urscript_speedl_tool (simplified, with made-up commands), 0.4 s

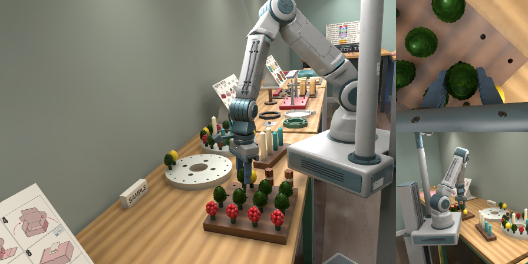R 93 457 875, -8 100 -3, -34 0 94, 39. Base. Camera 559, -4 31 95, 99 12 0

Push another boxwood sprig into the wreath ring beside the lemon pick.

speedl(in_tool([0.046, 0.194, -0.047, 0.00, 0.01, -0.14]), a=5)
rq_move(187)
set_base([0.000, 0.000, 0.000])
